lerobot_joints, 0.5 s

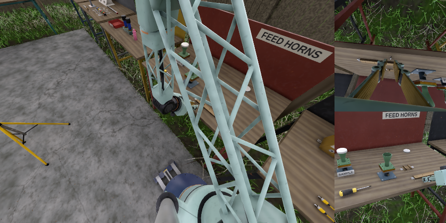R joints -53 46 138 -102 51 6, 565 289 51, 68 -36 -64, 48 88 1, 26. Torso joints 143. Camera 43 242 710, 49 25 -84, 45 -89 0
{"j1.pos": -53.3, "j2.pos": 46.0, "j3.pos": 137.8, "j4.pos": -101.9, "j5.pos": 50.7, "j6.pos": 5.7, "grip.pos": 15, "t1.pos": 143.4}

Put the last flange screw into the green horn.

{"j1.pos": -53.2, "j2.pos": 45.9, "j3.pos": 137.8, "j4.pos": -101.7, "j5.pos": 50.3, "j6.pos": 4.7, "grip.pos": 15, "t1.pos": 143.4}
